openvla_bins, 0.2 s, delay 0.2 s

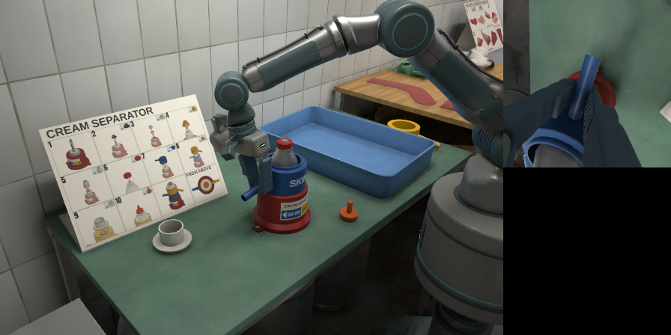R 16 51 997, 24 88 40, -64 -17 75, 17. Base. Camera 637, 0 -88 -47

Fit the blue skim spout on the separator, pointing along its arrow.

128 128 128 128 128 128 102 128 128 128
